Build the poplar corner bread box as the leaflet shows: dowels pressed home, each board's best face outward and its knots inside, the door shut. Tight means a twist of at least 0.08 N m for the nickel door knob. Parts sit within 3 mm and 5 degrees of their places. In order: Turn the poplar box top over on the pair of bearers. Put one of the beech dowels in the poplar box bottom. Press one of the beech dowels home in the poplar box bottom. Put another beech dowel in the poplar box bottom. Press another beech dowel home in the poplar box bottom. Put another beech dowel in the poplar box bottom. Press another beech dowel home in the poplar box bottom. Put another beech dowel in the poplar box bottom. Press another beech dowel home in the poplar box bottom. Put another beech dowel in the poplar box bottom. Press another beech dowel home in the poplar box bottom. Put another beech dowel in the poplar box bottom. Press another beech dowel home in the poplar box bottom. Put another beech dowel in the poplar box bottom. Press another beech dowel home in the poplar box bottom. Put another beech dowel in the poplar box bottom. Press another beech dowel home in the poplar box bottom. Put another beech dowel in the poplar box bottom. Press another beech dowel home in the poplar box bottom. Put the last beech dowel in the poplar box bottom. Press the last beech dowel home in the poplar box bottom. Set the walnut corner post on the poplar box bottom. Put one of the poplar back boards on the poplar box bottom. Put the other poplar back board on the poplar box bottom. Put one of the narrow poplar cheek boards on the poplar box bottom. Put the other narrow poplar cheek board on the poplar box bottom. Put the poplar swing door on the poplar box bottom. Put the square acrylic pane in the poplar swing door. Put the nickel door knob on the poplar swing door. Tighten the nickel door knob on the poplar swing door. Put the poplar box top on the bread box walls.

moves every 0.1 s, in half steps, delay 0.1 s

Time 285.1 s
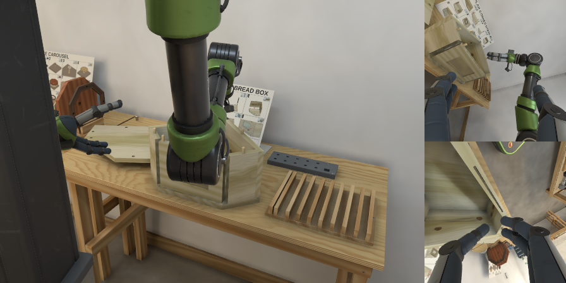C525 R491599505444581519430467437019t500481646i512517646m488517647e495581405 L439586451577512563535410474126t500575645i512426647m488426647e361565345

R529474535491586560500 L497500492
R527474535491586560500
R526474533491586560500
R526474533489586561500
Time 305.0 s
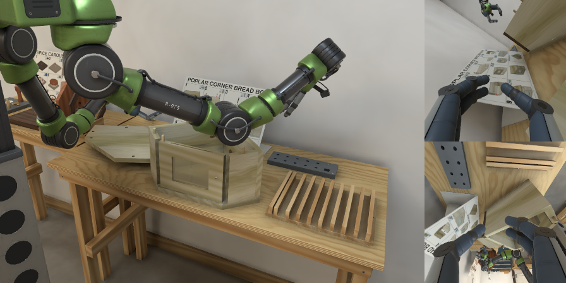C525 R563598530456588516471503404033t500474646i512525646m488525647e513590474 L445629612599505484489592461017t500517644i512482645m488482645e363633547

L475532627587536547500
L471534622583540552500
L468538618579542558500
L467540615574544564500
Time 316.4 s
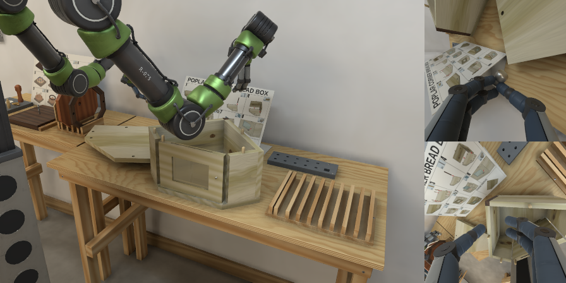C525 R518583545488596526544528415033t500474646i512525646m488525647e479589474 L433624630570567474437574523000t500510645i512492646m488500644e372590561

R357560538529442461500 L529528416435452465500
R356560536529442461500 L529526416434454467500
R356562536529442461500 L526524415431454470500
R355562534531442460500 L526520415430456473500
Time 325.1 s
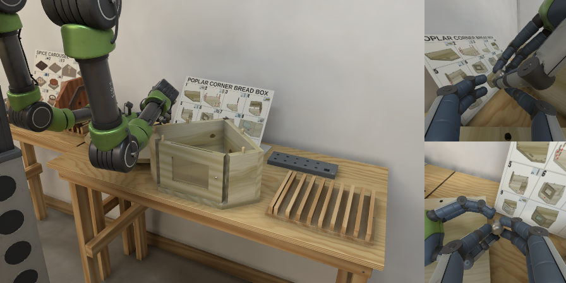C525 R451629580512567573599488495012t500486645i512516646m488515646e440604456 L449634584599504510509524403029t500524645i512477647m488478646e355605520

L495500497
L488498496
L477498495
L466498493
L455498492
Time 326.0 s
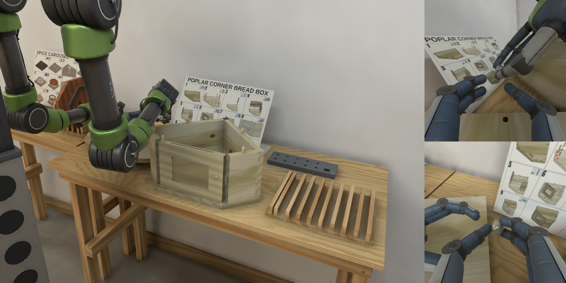C525 R451629580512567573599488495012t500486645i512516646m488515646e440604456 L440634583599504510509524403029t500524645i512477647m488478646e353606516

L458498493
L468498494
L477498495
hold
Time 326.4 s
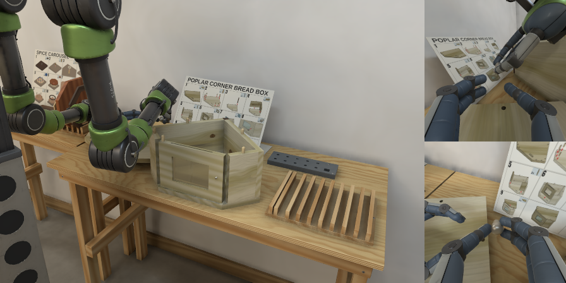C525 R451629580512567573599488495012t500486645i512516646m488515646e440604456 L432634582599504511509524403029t500524645i512477647m488478646e352606513

hold
L497498499
hold
hold
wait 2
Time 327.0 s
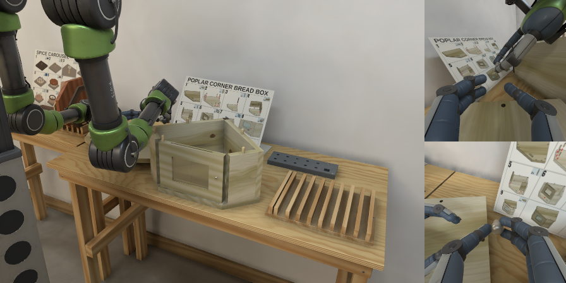C525 R451629580512567573599488495012t500486645i512516646m488515646e440604456 L431634582599504510509524403029t500524645i512477647m488478646e351606513

R511496490501502497500 L510496492506494504500
R527492480504502494500 L525490485512488511500
R554482465508504485500 L545474472520482523500
R576470451508506474500 L564452459529480528500
R595452443506508462500 L573424459533490529500
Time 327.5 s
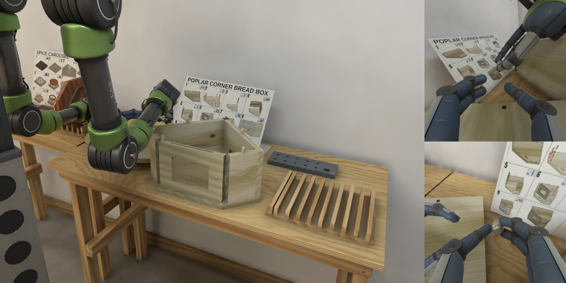C525 R454629578514566574599485494012t500486645i512516646m488515646e439605454 L434633581598508515512529405029t500524645i512477647m488478646e350606509

R604440438505510452500 L573400467535506522500
R605426437500512445500 L566390490539530514500
R605420437497516442500t500509497i500491497m500491497 L559390512545548508500
R604418438495520441500 L554404522555560500500
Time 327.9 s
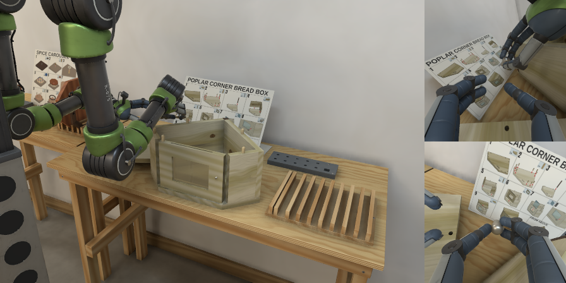C525 R472619567535557575591460488012t500486645i512516646m488515646e438605447 L447618576597518515504550414029t500524645i512477647m488478646e350606511

R603420436495522441500 L549418521566564495500
R605424429492524439500 L545434502576564487500
R607432422492524437500 L540446482582560479500
R607446416490524434500 L533450459584556474500
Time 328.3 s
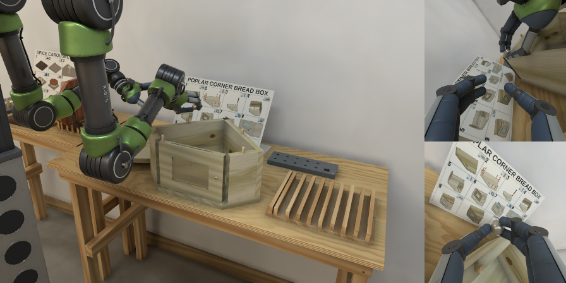C525 R487608559556546569575436482012t500485645i512515646m488514646e437606445 L454606578598515491483574435029t500524645i512477647m488478646e358605523

R605458412490524434500 L526452447585552471500
R598468414491522436500 L518452439582546473500
R586476423491518442500 L512454441574540475500
R564486438493514454500 L505462452557530481500
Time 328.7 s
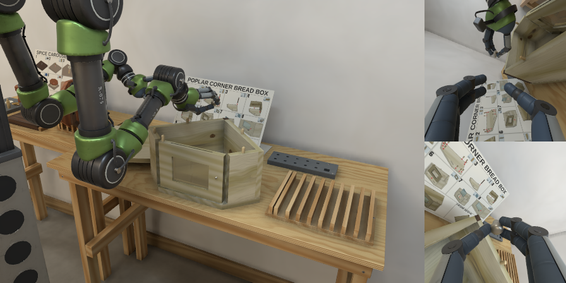C525 R504600546576526559546414478012t500485645i512515646m488514646e434606439 L459598571594510468483596480029t500524645i512477647m488478646e361604526

R543490458494510468500 L501472464540522487500
R523496475496506480500 L499482479
L498490488511506496500
hold
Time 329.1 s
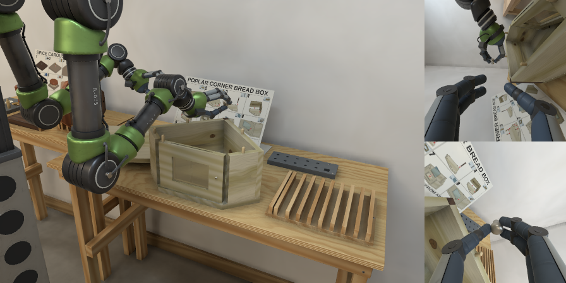C525 R513598537584512553526406480012t500485645i512515646m488514646e432605434 L460593564590512458490599507029t500524645i512477647m488478646e361604525

hold
hold
B499500500
B494497500
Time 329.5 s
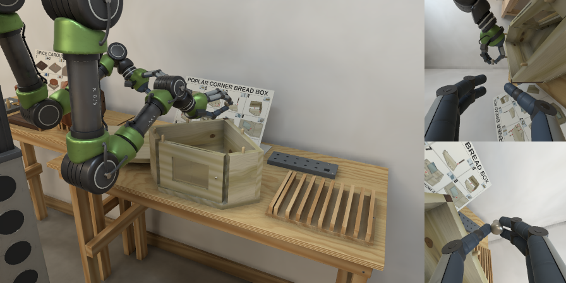C525 R514598537584510553524405480012t500485645i512515646m488514646e431605433 L460593564590512457491599510029t500524645i512477647m488478646e361604525

B484492500
B471487499
B460483499
B452478499
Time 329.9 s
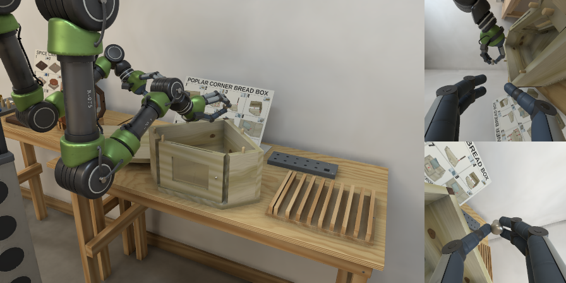C525 R512598529584511552524405481012t500485645i512515646m488514646e429605426 L457594556590512457491599509029t500524645i512477647m488478646e359604518

B446475499
B442474499
B442474499
B445475499
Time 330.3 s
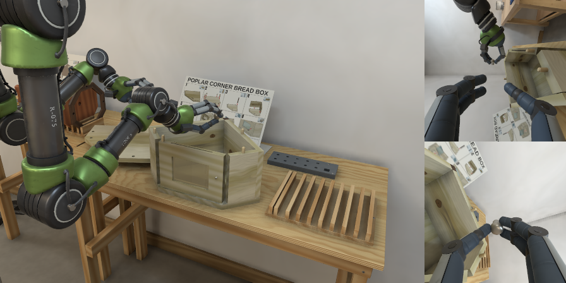C525 R504598502585510552524405480012t500485645i512515646m488514646e422605402 L450593529589512457491599510029t500524645i512477647m488478646e353604494

B450477499
B456480499
B465484499
B475489500
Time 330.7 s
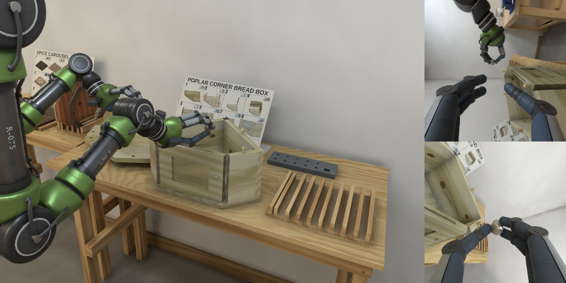C525 R498598479585510552524405480012t500485645i512515646m488514646e416605379 L444593507589512457491599510029t500524645i512477647m488478646e347604471

L500502506 B487495500
hold
hold
hold
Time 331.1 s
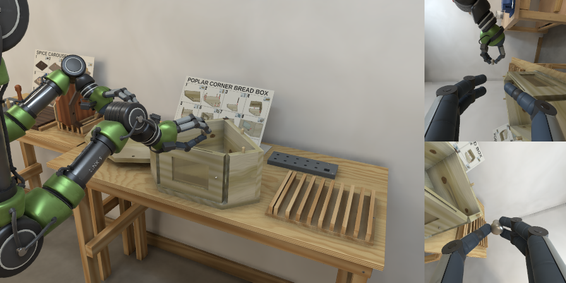C525 R496597474585510552524405480012t500485645i512515646m488514646e413605372 L442593502589512457491599510029t500524645i512477647m488478646e344604464

hold
hold
hold
hold
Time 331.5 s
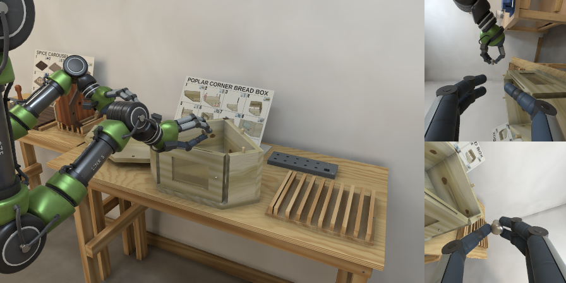C525 R497598475585510552524405480012t500485645i512515646m488514646e413605372 L443593503589512457491599510029t500524645i512477647m488478646e344604464

hold
hold
hold
hold
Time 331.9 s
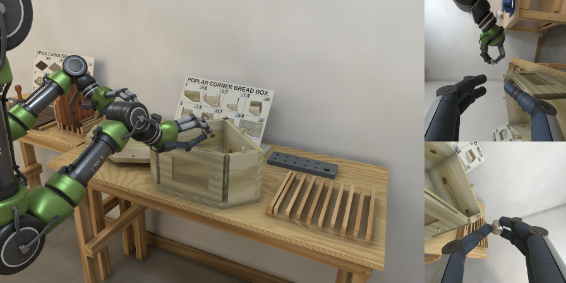C525 R497598475585511552524405480012t500485645i512515646m488514646e413605372 L443593503589512457491599509029t500524645i512477647m488478646e344604464

hold
hold
R499502498 L499502498
R500512500e501514502 L500514500e501514502
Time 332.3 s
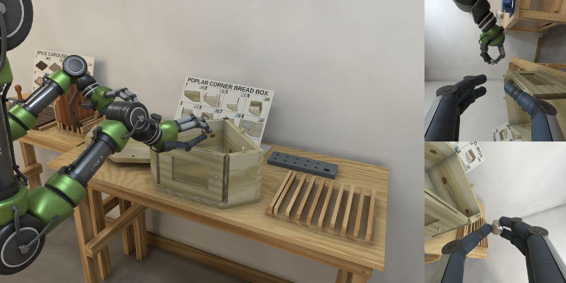C525 R497598475585510552524405480012t500485645i512515646m488514646e413605372 L443593502589512457491599510029t500524645i512477647m488478646e344604464

R500528500e501530502 L500528500e501530502
R497546499e500546500 L497546499e500546500
R497560499e499554498 L497560499e499554498
R497566497e499556496 L497566497e497558497
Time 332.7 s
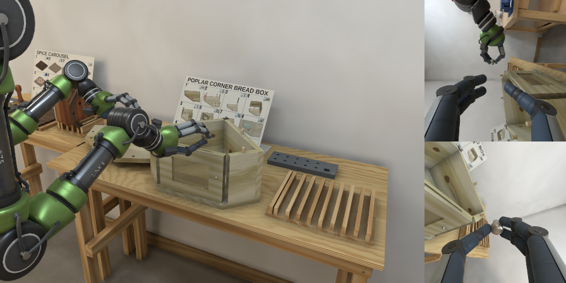C525 R497603475585511552524405480012t500485645i512515646m488514646e413609372 L443598503589512457491599510029t500524645i512477647m488478646e344608464

R499564498e499558498 L499564498e499558498
R499558498e500558500 L499560498e500558500
R499556498e501558502 L499556498e501558502
R499554498e501558502 L499554498e501558502
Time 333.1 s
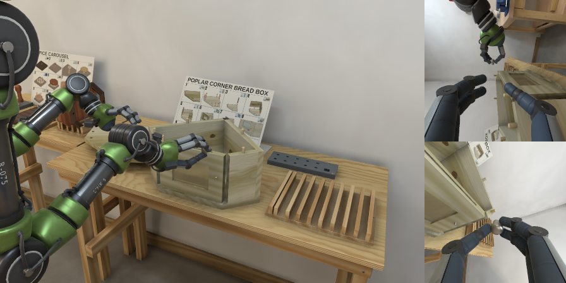C525 R497613475585510552524405480012t500485645i512515646m488514646e413618372 L443608503589512457491599509029t500524645i512477647m488478646e344617464

R499558498e501558502 L497556499e500558500
R497556499e501558502 L497556499e501558502
R497556499e501558502 L497556499e501558502
R497556499e501558502 L499556498e500558500
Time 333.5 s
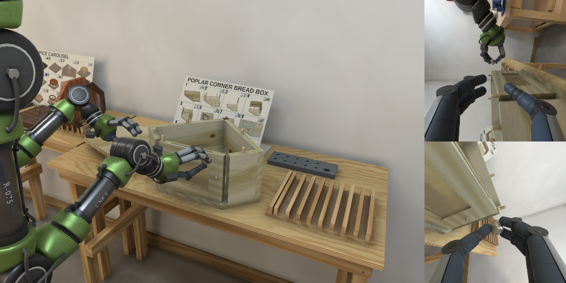C525 R497623475585511552524405480012t500485645i512515646m488514646e413629372 L443619503589512457491599510029t500524645i512477647m488478646e344628464

R499556498e501558502 L499556498e501558502
R499550498e501558504 L499550498e503558503
R499536498e504554505 L499538498e504552505
hold
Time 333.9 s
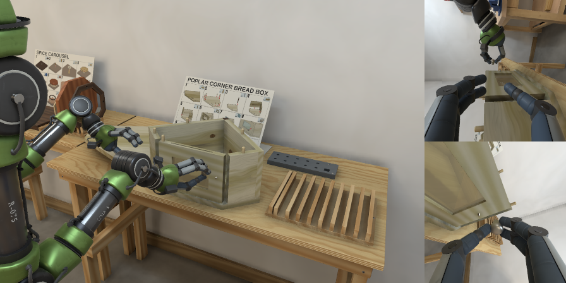C525 R497631475585511552524405480012t500485645i512515646m488514646e413636372 L443626503589512457491599510029t500524645i512477647m488478646e344635464

hold
R497502499
hold
hold
L497500499
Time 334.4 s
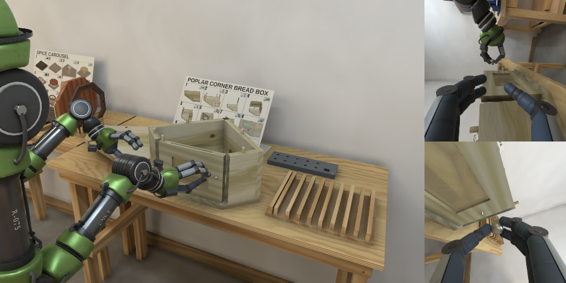C525 R497632475585510552524405480012t500485645i512515646m488514646e413640372 L443628502589512457491599510029t500524645i512477647m488478646e344639464

hold
R499500498499500498500 L497498499502500499500t500505500i500495500m500494500
R499500498493500492500 L501488497511504501500
R501504496485498480500 L503474497526508502500
R502508493472496461500 L509450495549516502500m500498500
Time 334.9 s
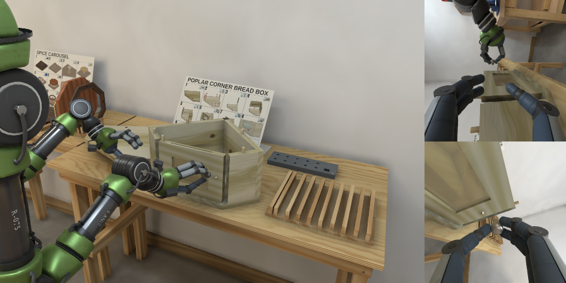C525 R497633475585510552522404482012t500485645i512515646m488514646e413640372 L443627503589513456491599512038t500528645i512473647m488473647e344639464

R503512491459494442500 L515428495571522504500
R503512491449492429500 L521414493586528505500
R502514489442490420500 L530408494595532506500
R502514489438490417500 L540414495598536509500
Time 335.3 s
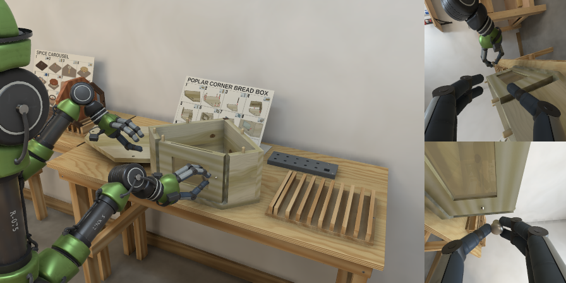C525 R498634474584496554493400504012t500485645i512515646m488514646e413640369 L445617502583532454493587548040t500529645i512472647m488472647e351637469

R504514488438490415500 L554426499596540514500
R504514488438490415500 L571444499590546523500
R504514488437490418500 L589464500585550533500
R505512490437490418500i500491496 L604484497578552543500
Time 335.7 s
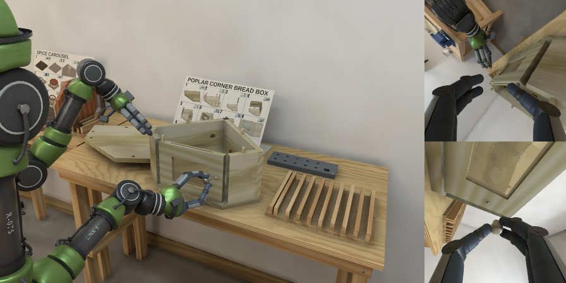C525 R498636472575479563450420533012t500485645i512515646m488514646e411639365 L454607502569560461503552585040t500529645i512472647m488472647e367631476

R505512490435492419500 L613498491573554554500
R505512490435492419500 L617510484567554562500
R503510491433492419500 L617518478564552565500
R503508491431492420500 L607522474558548565500
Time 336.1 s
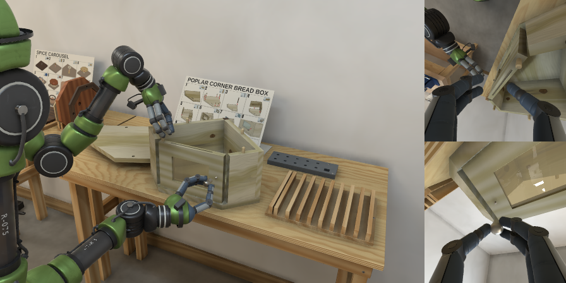C525 R499638471561474575422465551012t500485646i512515646m488514646e409639364 L471608501537589474521519596040t500529645i512472647m488472647e389619476

R502506493429492421500 L595520474551542557500
R501506491428492423500 L570516481540532544500
R499506490428494425500 L546512487529522530500
R497506491433494432500 L523508492
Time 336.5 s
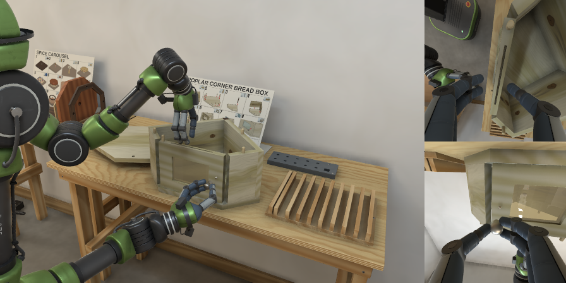C525 R500639470548482586416520551012t500485646i512515646m488514646e406638364 L485611498505600495539503592040t500529645i512472647m488472647e405606469

R495504491440496440500 L509504497
R496502493453498455500
R496500495466498469500
R497500497
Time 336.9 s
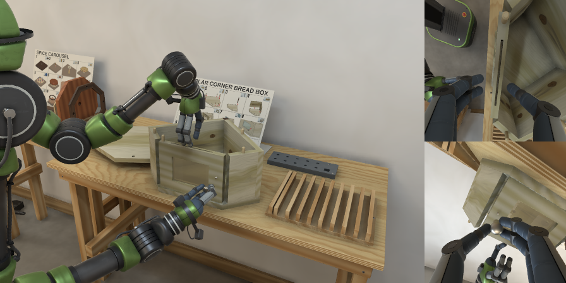C525 R500640469543497590427559536012t500485646i512515646m488514646e403638365 L487612497500600500542500591040t500529645i512472647m488472647e408603467

hold
hold
R496498499499500498500
hold
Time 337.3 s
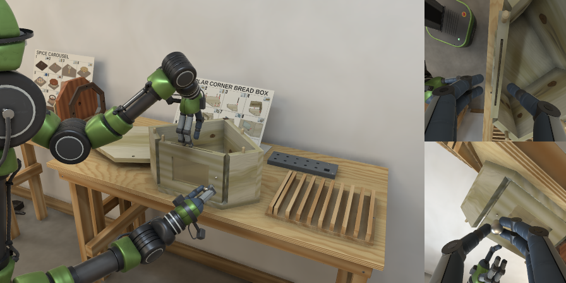C525 R500640468542500591430564532012t500485646i512515646m488514646e402638365 L487612497500600500542500591040t500529645i512472647m488472647e408603467

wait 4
L494498502
R496498501
hold
hold
hold
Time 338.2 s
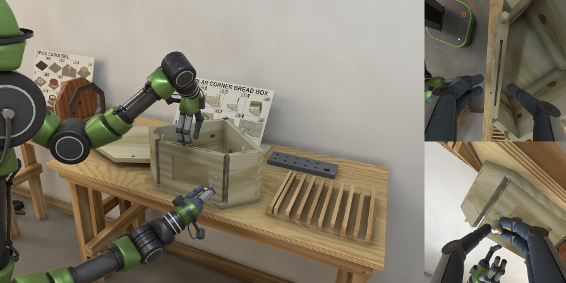C525 R499640469542500591431564532012t500485646i512515646m488514646e402638365 L487612498500600500542500591040t500529645i512472647m488472647e408603467

R497498503t500511496i500490496m500490496 L496502501
R499498509t500515494i500487495m500488495 L495506504
R502496518m500487495 L492518509
R506496525t500516494 L493528511500498500500
R509496533 L492542509
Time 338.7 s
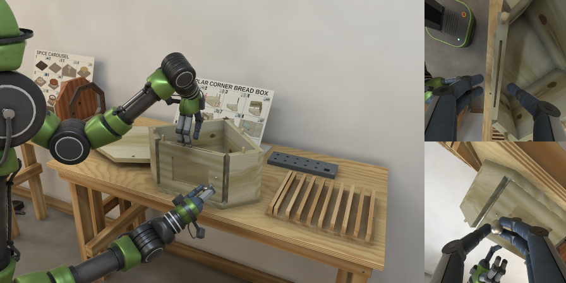C525 R499640470542500591431564532011t500486645i512515646m488514646e403638365 L487613498500600500542500591040t500529645i512472647m488472647e408603467

R510498535500498500500 L494548506
R510498535 L495546504
R508496531 L496536501
R506498523 L496524499
